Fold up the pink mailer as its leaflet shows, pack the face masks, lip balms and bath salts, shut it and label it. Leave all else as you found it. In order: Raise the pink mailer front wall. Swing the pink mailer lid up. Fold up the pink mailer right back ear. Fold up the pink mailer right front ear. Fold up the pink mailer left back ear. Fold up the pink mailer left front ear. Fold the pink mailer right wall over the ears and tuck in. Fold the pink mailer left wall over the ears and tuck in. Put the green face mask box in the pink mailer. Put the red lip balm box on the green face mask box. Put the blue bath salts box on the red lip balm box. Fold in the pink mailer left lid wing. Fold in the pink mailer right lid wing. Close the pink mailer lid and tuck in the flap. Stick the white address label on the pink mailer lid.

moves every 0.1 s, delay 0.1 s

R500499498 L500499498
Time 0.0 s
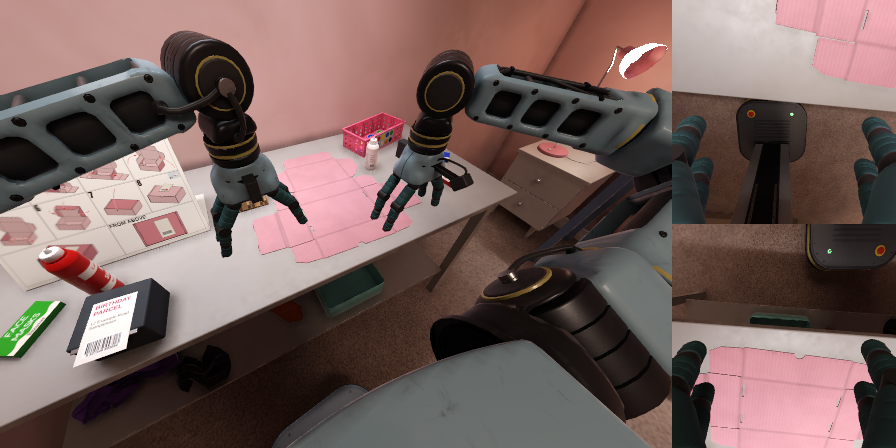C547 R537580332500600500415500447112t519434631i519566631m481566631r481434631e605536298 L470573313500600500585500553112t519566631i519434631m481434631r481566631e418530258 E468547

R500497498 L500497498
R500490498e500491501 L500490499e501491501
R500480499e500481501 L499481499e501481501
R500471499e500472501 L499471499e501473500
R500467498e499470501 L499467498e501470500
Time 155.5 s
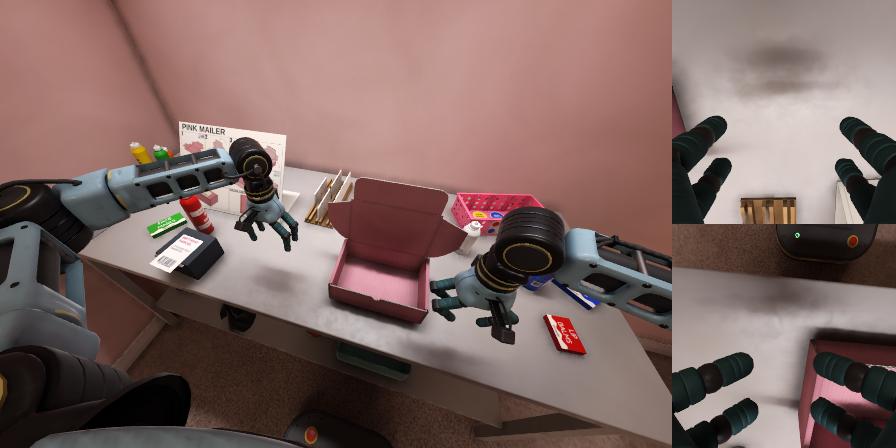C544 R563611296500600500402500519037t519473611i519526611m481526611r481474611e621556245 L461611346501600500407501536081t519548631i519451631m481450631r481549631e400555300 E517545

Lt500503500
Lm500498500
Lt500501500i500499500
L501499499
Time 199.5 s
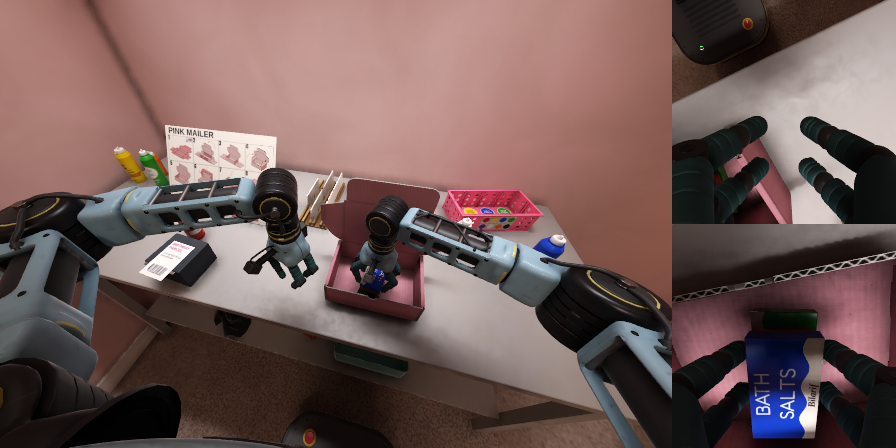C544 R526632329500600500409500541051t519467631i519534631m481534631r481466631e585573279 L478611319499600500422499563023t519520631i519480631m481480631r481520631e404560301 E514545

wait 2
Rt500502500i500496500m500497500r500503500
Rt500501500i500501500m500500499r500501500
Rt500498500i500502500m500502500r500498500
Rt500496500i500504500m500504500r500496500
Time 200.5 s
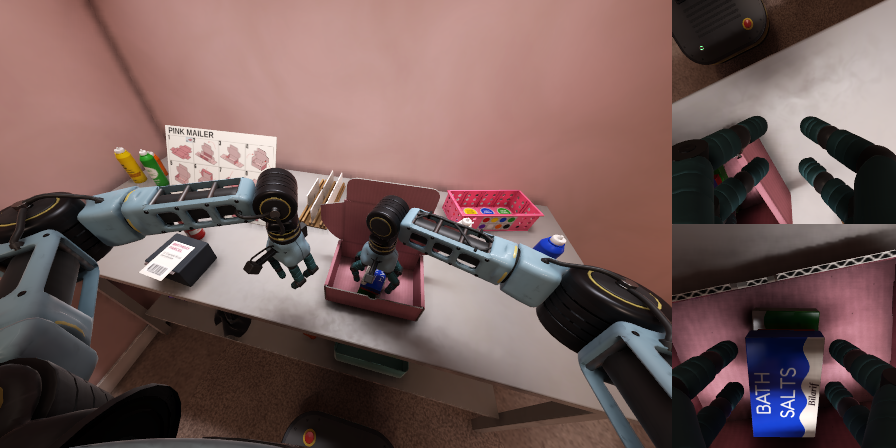C544 R527632329500600500409500542070t519457631i519543632m481542631r481458631e585573279 L478611319499600500422499563023t519520631i519480631m481480631r481520631e404560301 E514545

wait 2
R501491499
R501477499
R501463499
R501455499
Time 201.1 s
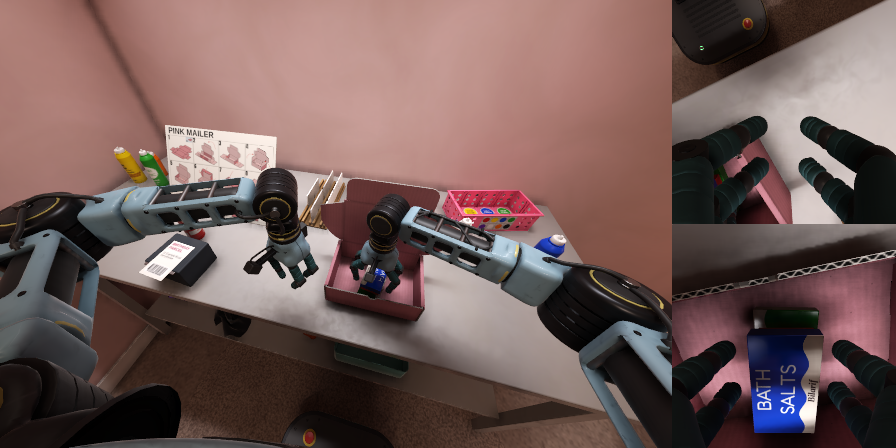C544 R527630329500600500409500541071t519456631i519544631m481543631r481457631e585572279 L478611319499600500422499563023t519520631i519480631m481480631r481520631e404560301 E514545

R500459499
R500472498
hold
hold
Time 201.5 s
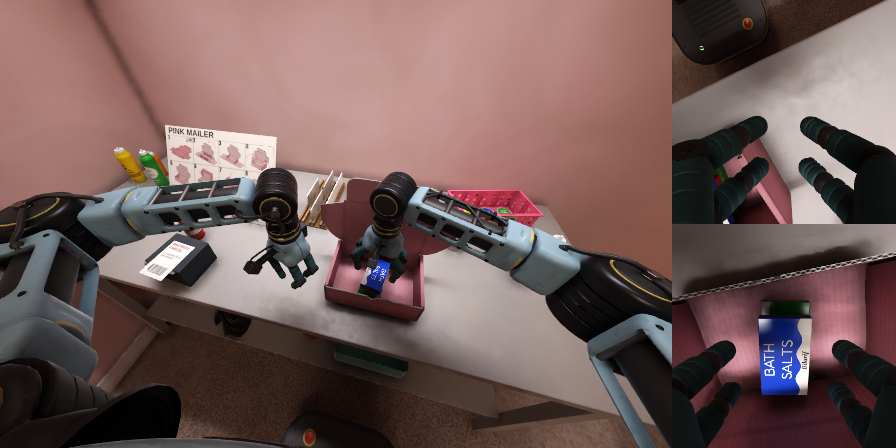C544 R527618329500600500409500541071t519456631i519544631m481543631r481457631e586567280 L478611319499600500422499563023t519520631i519480631m481480631r481520631e404560301 E514545

hold
hold
R512489497500488500500t500506500i500493500m500494500r500506500 L504491509500509500500
R523479494500476500500t500512500i500487500m500488500r500512500e519487493 L508483519500517499500
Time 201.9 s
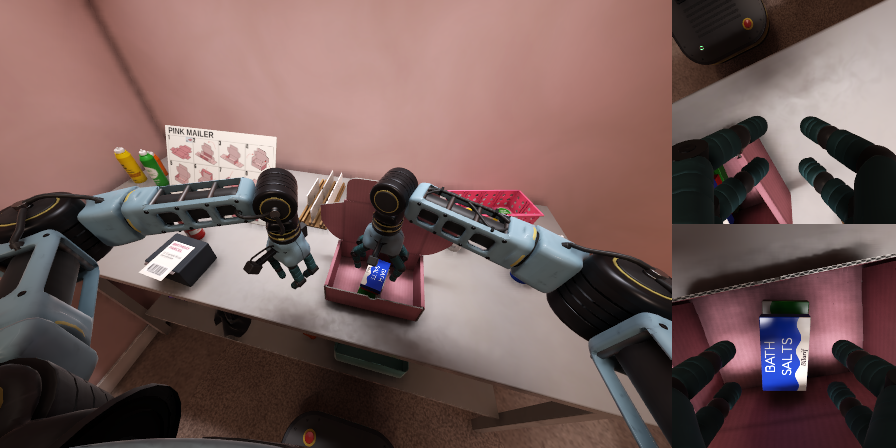C544 R527617329500600500409500541071t519457631i519544631m481543631r481457631e586566280 L478611319499600500423499563023t519520631i519480631m481480631r481520631e404560301 E514545

R533470492501465500500t500512500m500488500 L512476527500524499500
R538466491501461501500t500512500i500488500m500488500r500512500 L514474530500527499500
R539465490501459501500t500512500i500488500m500488500r500512500 L515473532501529499500
R539465491500459500500t500511500i500488500m500488500r500512500 L514473532501529499500
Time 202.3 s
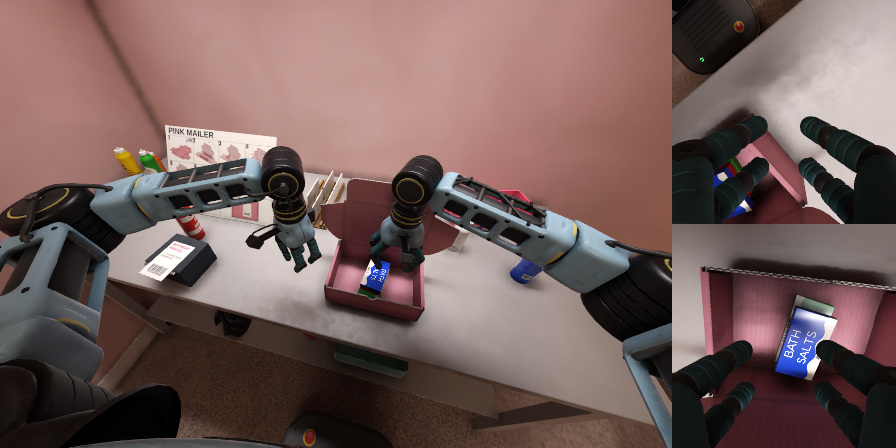C544 R536608327499600501400499508043t519471631i519530631m481531631r481470631e593563277 L481605327500600500440500580023t519520631i519480631m481480631r481520631e407558304 E514545

R539465492500459500500t500507499i500490498m500489498r500511498 L514473532501529499500
R539466495500459500500t500503500i500496500m500496500r500505500 L513473532500529499500
R539467499500459500500t500508498i500489497m500489497r500512497 L513473532500529499500
R539467503501459500500t500516494i500479492m500478491r500522491 L514474532501529499500
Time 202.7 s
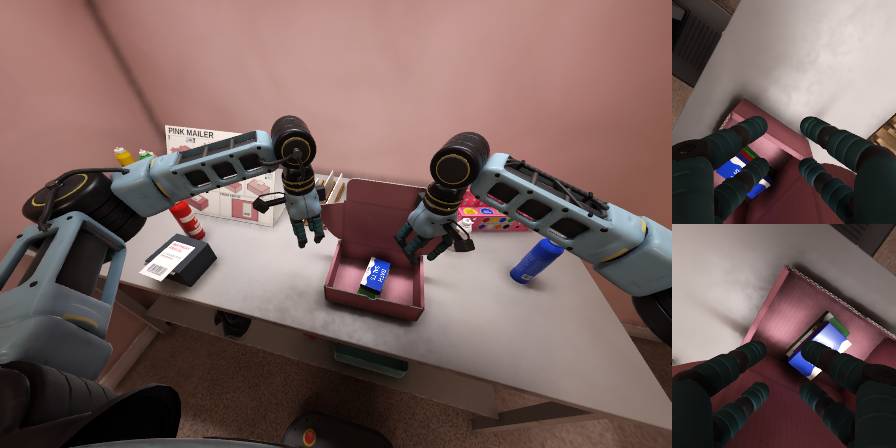C544 R548598325498600501406499465024t519480631i519520630m481520630r481480631e601558272 L485597338501600499467501595023t519520631i519480631m481480631r481520631e414555308 E514545

R539469507501459500500t500499501i500501501m500501501r500498501 L515474532501529499500
R538471512501459500500t500494502 L517475531501529499500
R534477519501459500500r500487504e499486501 L519479532501529499500
R529484527501459500500e492487507 L520484533501529499500
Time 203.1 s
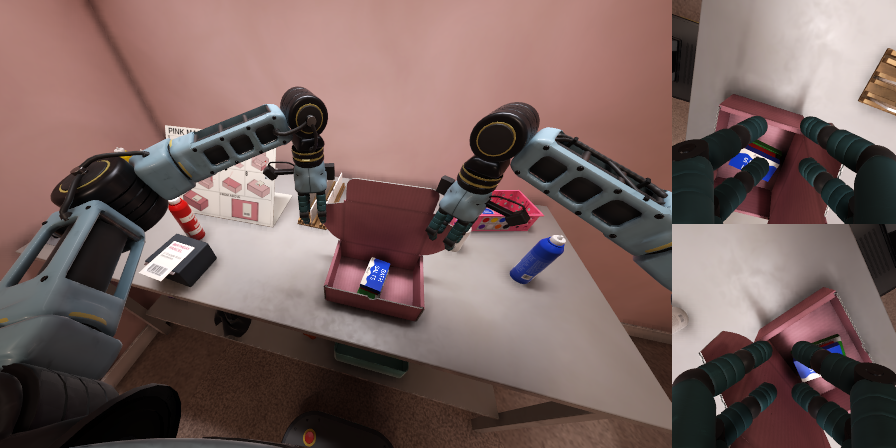C544 R560588328497600501430499429018t519482631i519516630m481516630r481484630e606555268 L490589348502600498498502600023t519520631i519480631m481480631r481520631e422552312 E514545

R522491536501459500500 L522491534501529499500
R517496540501461500500 L521495534501528499500
R510499531501471500500 L516498525501521499500
R505500518
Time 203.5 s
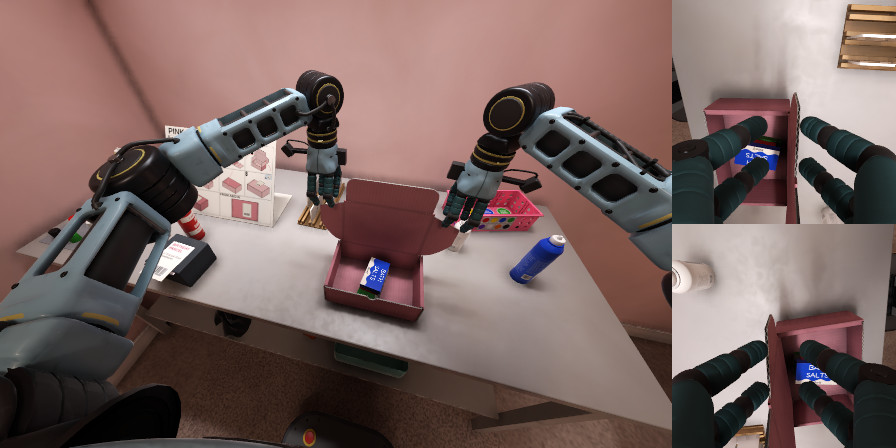C545 R567586338496600500466498406023t519480631i519519631m481520631r481480631e602551271 L496586358502600497528502596023t519520631i519480631m481480631r481520631e434549314 E514545

hold
hold
hold
hold
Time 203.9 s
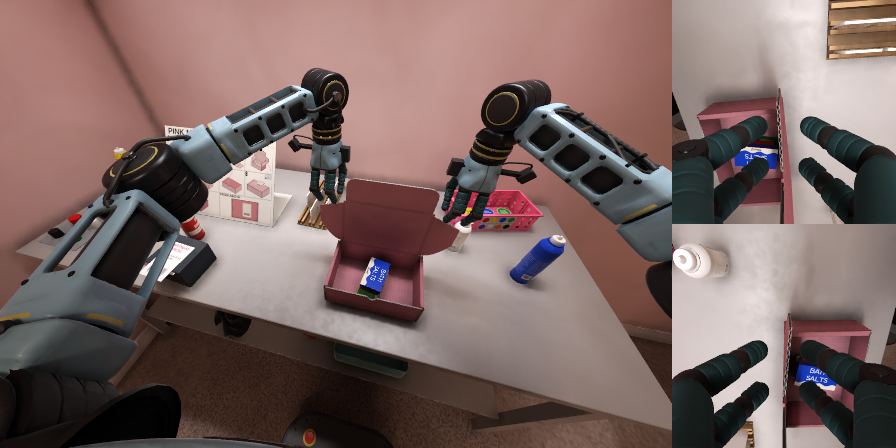C545 R568586341496600500475499403023t519480631i519520631m481520631r481480631e599551273 L498586361503600498535501594023t519520631i519480631m481480631r481520631e438549315 E514545

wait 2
R499500499
hold
R499500499
hold
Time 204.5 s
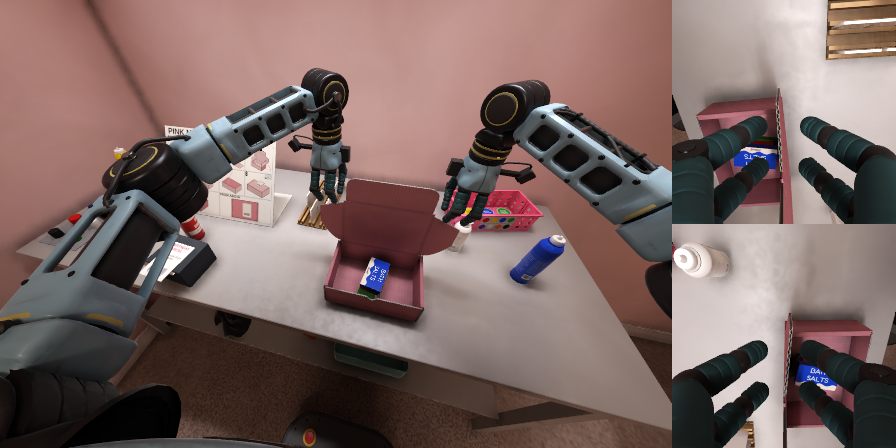C545 R568586342497600500475499403023t519480631i519520631m481520631r481480631e599551273 L498586361503600498535501594023t519520631i519480631m481480631r481520631e438549315 E514545

hold
R499506498500501500500t500505500i500495500m500495500r500504500 L500506498t500495500i500505500m500505500r500495500
R499512497 L500512497500499500500
R498518497500502500500t500505500i500495500m500494500r500504500 L500518497500498500500t500495500i500505500m500505500r500495500
R499521497500503500500t500505500i500495500m500494500r500504500 L499520497t500495500i500505500m500505500r500495500
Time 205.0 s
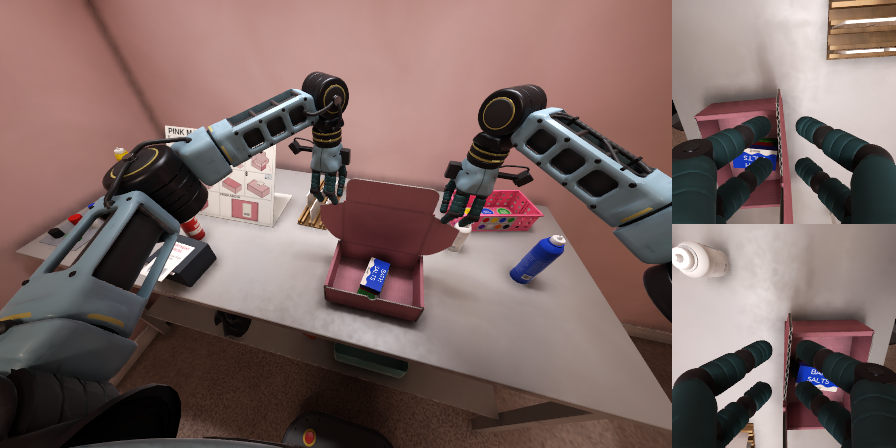C545 R567588341497600500474499403015t519485631i519516631m481516631r481483631e599551273 L498588361503600498534501594016t519516631i519484631m481484631r481516631e438549315 E514545

R499521497500503500500t500505500i500495500m500494500r500504500 L499521497500498499500t500495500i500505500m500505500r500495500
R499521497500503500500t500505500i500495500m500494500r500504500 L499521497500498499500t500495500i500505500m500505500r500495500
R498521497500503500500t500505500i500495500m500494500r500504500 L499521496t500495500i500505500m500505500r500495500
R498520496500505500500t500505500i500495500m500494500r500504500 L499520496500496500500t500495500i500505500m500505500r500495500
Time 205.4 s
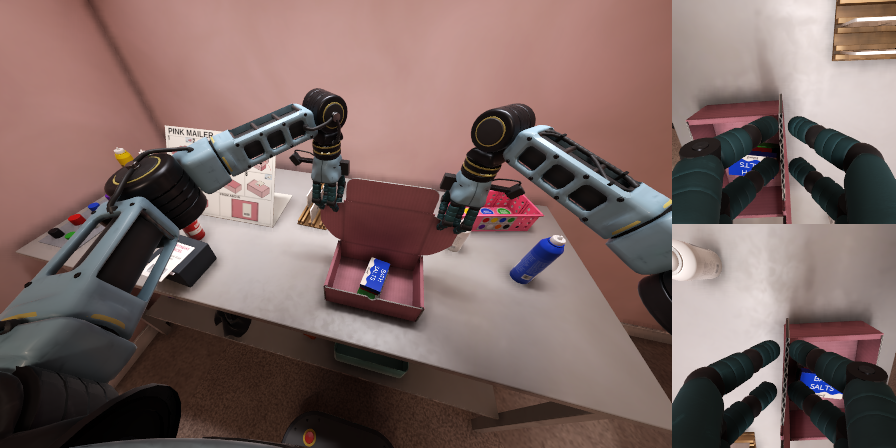C545 R567595341497600500471499404005t519490631i519511631m481510631r481487631e600555273 L498595360503600498532501595005t519510631i519489631m481489631r481511631e436552315 E514545

R497515494500513500500t500505500i500495500m500495500r500504500 L499515493500487500500t500495500i500505500m500505500r500495500
R496509492501522500500t500500499i500499500m500499500r500504501 L499509491500477500500t500499500i500501500m500503500r500499500
R495504491501529500500t500500499i500500499r500504500 L500504488500469500500t500497498i500506497m500505497r500495497
R494503490501533500500t500504499i500495498m500495498r500502499e505500497 L500502487500466500500t500494496i500511495m500510495r500490495
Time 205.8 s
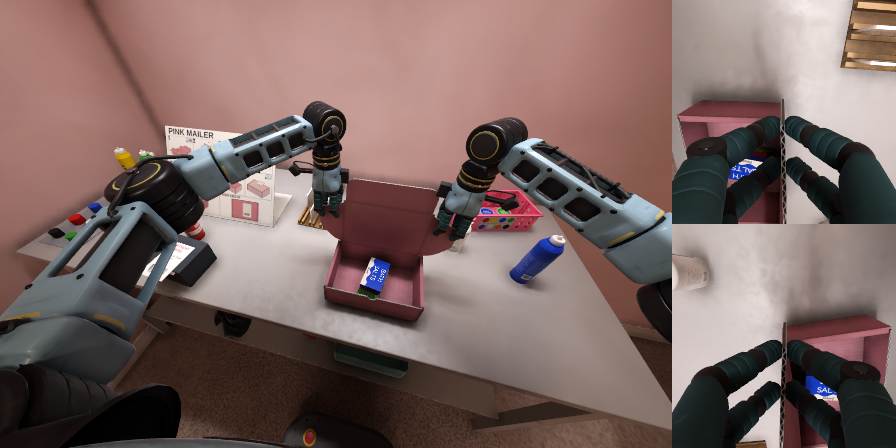C544 R566599340497600501458500409000t519492631i519509632m481507632r481490631e602558272 L498599358503600499519501598000t519507632i519491632m481492632r481509632e434555315 E514545

R493501490500534500500t500508497i500491496m500489495r500506496 L501501487500464500500t500491495i500513493m500513493r500487493
R492501490500535500500t500511496i500487495m500484493r500510495 L502500487501463500500i500512494r500489495
R492500491500535500500t500511495i500487494m500484492r500511494 L503500488501463500500
R491500492501535500500 L504500488501463499500i500511495e496499499
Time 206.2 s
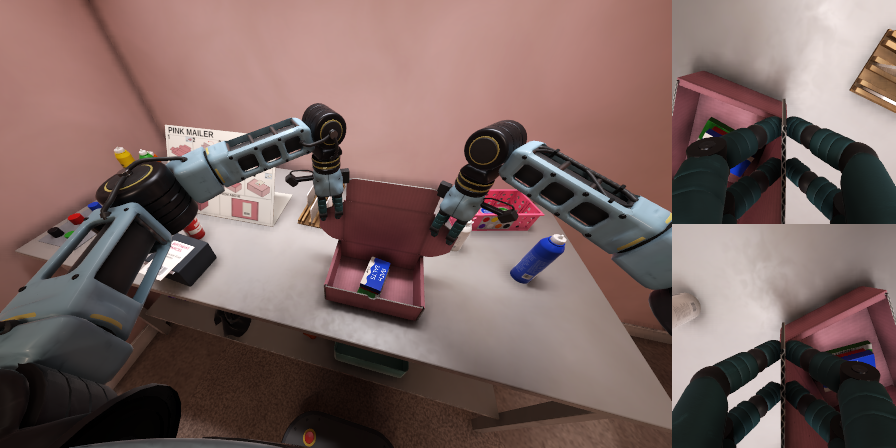C544 R564598337498600503429500430000t519493631i519507631m481506632r481492630e604557270 L498599355503600501481500598000t519507630i519493630m481493631r481507630e432555314 E514545

R491500493501535500500t500510496r500510495 L505500488500463499500t500492497e498498500
R490500493501535500500i500488495 L506500488500463499500
R490500494501535501500 L507500489500463499500
R490500495501535501500 L507500490500463499500
